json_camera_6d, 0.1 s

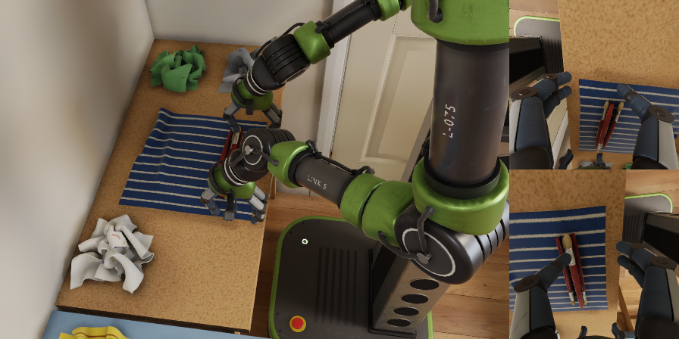R -2 -95 1148, 3 57 82, 99 9 -10, 66, tips 0 -42 146, 12 39 147, -12 42 147. L -39 88 1017, 3 57 82, -99 -9 11, 66, tips 0 43 146, 12 -40 146, -12 -40 147. Base. Camera 1697, -3 -57 -82
{"right": {"position": [-0.002, -0.095, 1.148], "rotation": [0.136, -0.817, 0.561, 0.990, 0.095, -0.102], "gripper": 0.066, "thumb": [0.000, -0.042, 0.146], "index": [0.012, 0.039, 0.147], "middle": [-0.012, 0.042, 0.147]}, "left": {"position": [-0.039, 0.088, 1.017], "rotation": [-0.138, 0.815, -0.563, -0.990, -0.095, 0.106], "gripper": 0.066, "thumb": [0.000, 0.043, 0.146], "index": [0.012, -0.040, 0.146], "middle": [-0.012, -0.040, 0.147]}, "base": [0.000, 0.000, 0.000]}

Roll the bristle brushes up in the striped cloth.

{"right": {"position": [-0.003, -0.094, 1.148], "rotation": [0.136, -0.816, 0.561, 0.990, 0.094, -0.102], "gripper": 0.045, "thumb": [0.000, -0.030, 0.146], "index": [0.012, 0.027, 0.147], "middle": [-0.012, 0.030, 0.147]}, "left": {"position": [-0.034, 0.075, 1.029], "rotation": [-0.138, 0.816, -0.561, -0.990, -0.093, 0.108], "gripper": 0.044, "thumb": [0.000, 0.031, 0.146], "index": [0.012, -0.028, 0.146], "middle": [-0.012, -0.028, 0.147]}, "base": [0.000, 0.000, 0.000]}
